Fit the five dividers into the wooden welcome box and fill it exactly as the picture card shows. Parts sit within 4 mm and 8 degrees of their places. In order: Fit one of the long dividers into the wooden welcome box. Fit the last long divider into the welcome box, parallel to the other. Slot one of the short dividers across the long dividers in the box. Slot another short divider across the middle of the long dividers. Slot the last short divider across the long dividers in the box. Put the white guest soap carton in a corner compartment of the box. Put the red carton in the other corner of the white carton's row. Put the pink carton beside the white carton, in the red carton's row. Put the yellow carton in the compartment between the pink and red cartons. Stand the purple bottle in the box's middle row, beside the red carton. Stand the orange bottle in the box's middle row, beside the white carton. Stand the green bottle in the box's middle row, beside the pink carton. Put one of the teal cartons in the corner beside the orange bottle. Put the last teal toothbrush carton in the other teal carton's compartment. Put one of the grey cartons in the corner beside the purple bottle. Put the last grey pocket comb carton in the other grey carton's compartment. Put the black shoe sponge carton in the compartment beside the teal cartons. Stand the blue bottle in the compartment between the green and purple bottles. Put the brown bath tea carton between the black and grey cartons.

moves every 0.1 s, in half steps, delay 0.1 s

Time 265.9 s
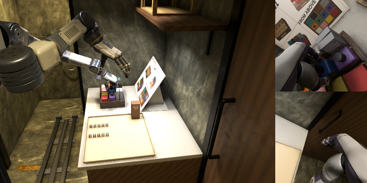C527 R477579447500600500600500494096t515488623i521606624m504606625r487607622l472604602e428546369 L454667575493597522402497481023t516480624i516429625m507455563r490457556l478458551e355592561

L500518500
L501508498
hold
hold
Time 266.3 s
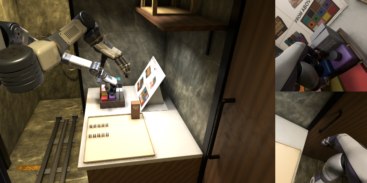C527 R477579447500600500600500494096t515488623i521606624m504606625r487607622l472604602e428546369 L454670575493597522402497481023t516480624i516429625m507455563r490457556l478458551e356593560

L500502500t501489498i501511498
Lt501500500i500501500
Lt500502500i500498500
Lt500504500i500496500
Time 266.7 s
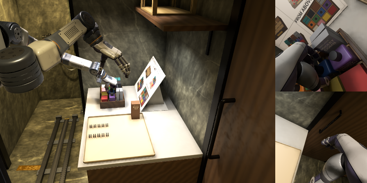C527 R477579447500600500600500494096t515488623i521606624m504606625r487607622l472604602e428546369 L454670575493597522402497481025t516481624i516427626m507455563r490457556l478458551e356593560

Lt500507500i500494500m500501503r500501502l500501501
Li500494500m500500506r500500504l501503503
Lt499506500m500502507r500501504l500501504
Lm499500506r500502506l501502504
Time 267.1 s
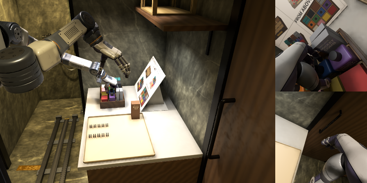C527 R477579447500600500600500494096t515488623i521606624m504606625r487607622l472604602e428546369 L454670575493597522402497481033t516486624i516421626m507456567r490458559l478460553e356593560

L500488500i499500500m499500505r500502505l501501506
L500466500r500501504
L502438499501498498500t500499500m500500502
L506418493499494498500t500498500m500500501r500500502
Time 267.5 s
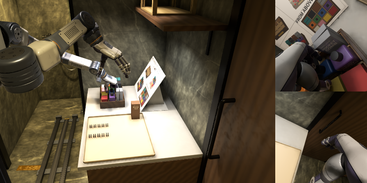C527 R477579447500600500600500495096t515488623i521606624m504606625r487607622l472604602e428546369 L454666575493597522402497481036t515489624i515420626m506456573r490460564l479461559e355590562

L515420481495484495500t500497500
L525440469494474490500
L532464463493468488500
L535480460493464488500
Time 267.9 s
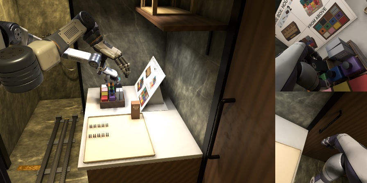C527 R476579447500600500600500494096t515488623i521606624m504606625r487607622l472604602e428546369 L457652570495598519405502468033t515487624i515420626m506456574r490460566l479461559e355590562

L538490458491464487500
L536494458491464487500
L535492460493464488500
L536492458493462488500e540544459
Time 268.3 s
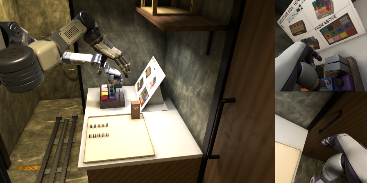C527 R477579447500600500600500494096t515488623i521606624m504606625r487607622l472604602e428546369 L464650562500599512416507446033t515486624i515420626m506456574r490460566l479461559e362601554

L536492458493464488500
L536494458493464488500
L534492457491464485500
L534492457491464485500
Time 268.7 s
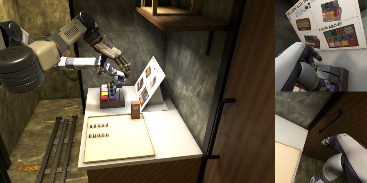C527 R477579447500600500600500494096t515488623i521606624m504606625r487607622l472604602e428546369 L472648554507600507434510426033t515486624i515420626m506456574r490460566l479461559e371609544

L534492457493464488500
L536492458493462488500
L536494458493462488500
L536494458493464488500
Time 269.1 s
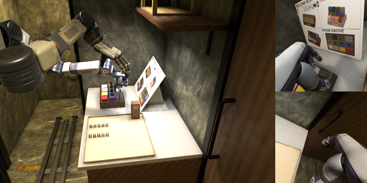C527 R477579447500600500600500494096t515488623i521606624m504606625r487607622l472604602e428546369 L479646545515599504456511411033t515486624i515420626m506456574r490460566l479461559e380614533

L536492456491464487500
L534492455491464485500
L534492457493464486500
L534494457493464488500
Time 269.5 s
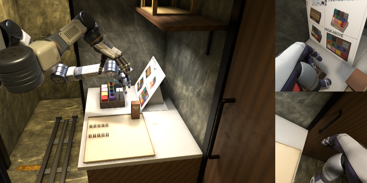C527 R477579447500600500600500494096t515488623i521606624m504606625r487607622l472604602e428546369 L486645536523597503481508402033t515486624i515420626m506456574r490460566l479461559e390616521

L536494458493464488500
L534498457491464487500
L531512461493468488500
L525534467494472490500
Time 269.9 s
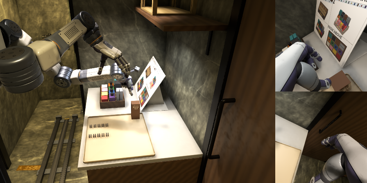C527 R477579447500600500600500494096t515488623i521606624m504606625r487607622l472604602e428546369 L494644528530595504506503400033t515486624i515420626m506456574r490460566l479461559e400614509

L516550477498480493500
L507552489e506498485
L502540499
L499520502
